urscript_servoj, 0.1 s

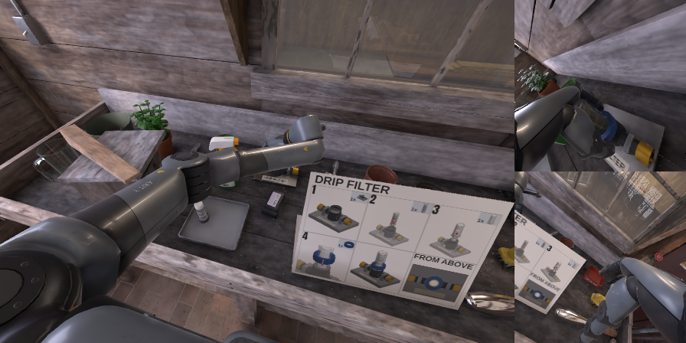R joints -26 63 62 132 85 -95 12, 362 -488 361, 0 0 -100, 100 0 0, 96, tips 17 -13 122, 29 106 123, 6 107 125, -18 107 121. L joints 65 19 -68 59 34 -94 112, 700 99 88, 0 0 -100, -50 -86 0, 61, tips 16 -9 124, 27 -86 125, 6 -86 125, -16 -82 121. Torso joints 735. Base. Head 16 47. Camera 127 20 630, 66 19 -73, 28 -96 0
servoj([-0.4559, 1.0921, 1.0877, 2.3000, 1.4793, -1.6592, 0.2169]) # right
rq_move(0) # right
set_thumb([0.017, -0.013, 0.122]) # right
set_index([0.029, 0.106, 0.123]) # right
set_middle([0.006, 0.107, 0.125]) # right
set_ring([-0.018, 0.107, 0.121]) # right
servoj([1.1314, 0.3237, -1.1782, 1.0269, 0.5886, -1.6408, 1.9603]) # left
rq_move(94) # left
set_thumb([0.016, -0.009, 0.124]) # left
set_index([0.027, -0.086, 0.125]) # left
set_middle([0.006, -0.086, 0.125]) # left
set_ring([-0.016, -0.082, 0.121]) # left
set_torso([0.735])
set_base([0.000, 0.000, 0.0000])
set_head([0.2788, 0.8203])

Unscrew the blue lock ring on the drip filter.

servoj([-0.4559, 1.0922, 1.0875, 2.2993, 1.4788, -1.6589, 0.2160]) # right
servoj([1.0508, 0.5263, -1.1900, 1.3140, 0.5399, -1.4144, 1.6459]) # left
rq_move(61) # left
set_thumb([0.016, -0.002, 0.124]) # left
set_index([0.028, -0.091, 0.125]) # left
set_middle([0.006, -0.092, 0.125]) # left
set_ring([-0.016, -0.091, 0.121]) # left
set_base([0.000, 0.000, 0.0006])
